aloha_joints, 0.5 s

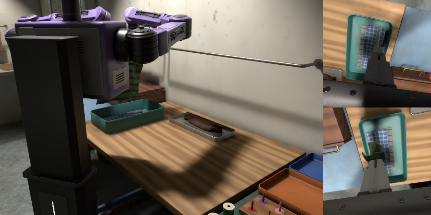R joints 99 17 92 79 -44 -119 -42, 535 -24 318, 3 -2 -100, -57 -82 0, 3. L joints 102 39 93 119 -34 -119 86, 382 88 317, -3 2 -100, 57 82 0, 2. Torso joints 823. Base. Camera -804 -587 536, 90 29 -32, 30 -95 -1
[1.783, 0.686, 1.625, 2.082, -0.602, -2.074, 1.509, 0.03, 1.731, 0.295, 1.609, 1.385, -0.764, -2.082, -0.732, 0.03, 0.823, 0.000, 0.000, 0.000]

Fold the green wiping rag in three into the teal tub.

[1.643, 0.691, 1.611, 2.047, -0.774, -2.032, 1.425, 0.04, 1.643, 0.242, 1.585, 1.289, -0.911, -1.987, -0.823, 0.04, 0.823, 0.000, 0.000, 0.000]
